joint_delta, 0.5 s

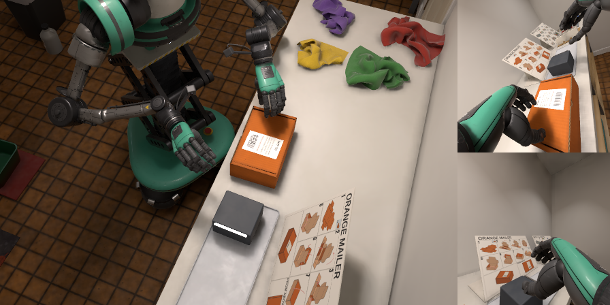R joints 17 48 -22 130 -26 -54 103, 575 -224 998, 84 24 -49, 53 -54 65, 51, tips 15 14 124, 21 80 125, 4 80 125, -13 81 121, -28 83 109. L joints 44 29 -35 124 28 -81 28, 514 45 946, 22 -12 -97, -88 40 -25, 52, tips 15 -13 125, 21 -80 126, 4 -80 125, -13 -81 122, -28 -83 109. Torso joints 215. Base. Camera 1106 -621 2073, -40 35 -84, 65 76 0

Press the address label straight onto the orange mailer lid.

R500499499499499500500501t500500500m500500500r500500500l500500500 L409541551622354444664501t500500500i500501499m500500500r500500500l500500500
